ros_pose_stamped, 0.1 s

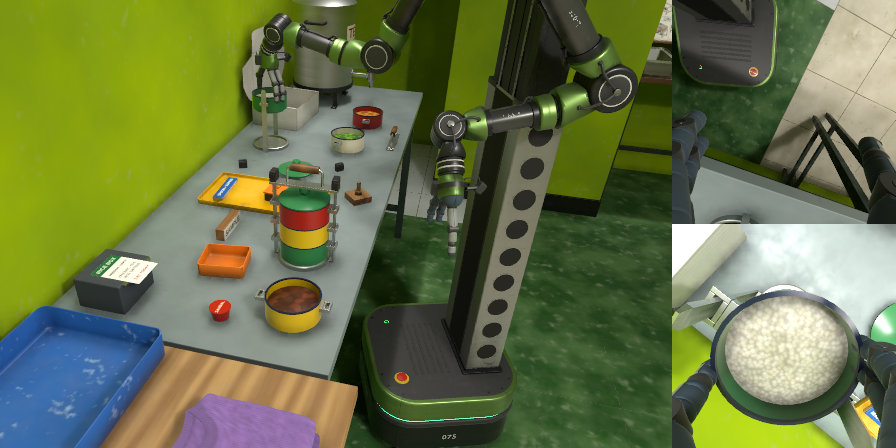R 556 -511 989, 0 1 -100, -52 85 1, 112, tips 0 -64 146, 12 66 147, -12 66 147. L 153 288 912, 0 0 -100, 1 100 0, 126, tips 0 75 145, 12 -74 147, -12 -74 147. Base. Camera 532 1300 1566, -11 -85 -52, -99 10 3
right_pose: {position: {x: 0.5556, y: -0.5112, z: 0.9893}, orientation: {x: -0.270, y: 0.963, z: 0.005, w: 0.002}}
right_gripper: {position: 0.1123}
right_thumb: {thumb_x: 0.0000, thumb_y: -0.0638, thumb_z: 0.1461}
right_index: {index_x: 0.0115, index_y: 0.0657, index_z: 0.1469}
right_middle: {middle_x: -0.0115, middle_y: 0.0656, middle_z: 0.1469}
left_pose: {position: {x: 0.1525, y: 0.2879, z: 0.9123}, orientation: {x: 0.003, y: 1.000, z: 0.002, w: 0.000}}
left_gripper: {position: 0.1261}
left_thumb: {thumb_x: 0.0000, thumb_y: 0.0752, thumb_z: 0.1454}
left_index: {index_x: 0.0115, index_y: -0.0741, index_z: 0.1465}
left_middle: {middle_x: -0.0115, middle_y: -0.0741, middle_z: 0.1465}
base: {forward: 0.0000, left: 0.0000, turn_left: 0.000}

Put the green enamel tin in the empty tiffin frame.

right_pose: {position: {x: 0.5551, y: -0.5103, z: 0.9262}, orientation: {x: -0.270, y: 0.963, z: 0.003, w: 0.003}}
right_gripper: {position: 0.0970}
right_thumb: {thumb_x: 0.0000, thumb_y: -0.0399, thumb_z: 0.1491}
right_index: {index_x: 0.0115, index_y: 0.0432, index_z: 0.1499}
right_middle: {middle_x: -0.0115, middle_y: 0.0432, middle_z: 0.1499}
left_pose: {position: {x: 0.1523, y: 0.2880, z: 0.9123}, orientation: {x: 0.003, y: 1.000, z: 0.002, w: 0.000}}
base: {forward: 0.0000, left: -0.0001, turn_left: 0.000}
